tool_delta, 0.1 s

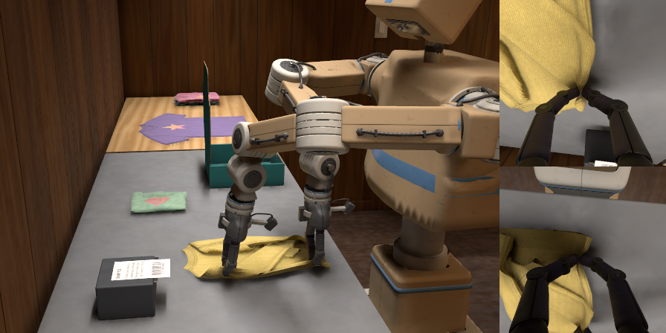R 150 602 1133, 0 100 0, 17 0 -99, 0, tips 0 -14 144, 0 1 143. L -48 597 1086, -19 98 8, 15 11 -98, 0, tips 0 5 146, 0 -12 147. Base. Camera 628, 0 32 95, 100 0 0

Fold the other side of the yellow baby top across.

R500497492497501501500t500522489i500470479 L499495491501500500499t500486493i500524489 B500500500
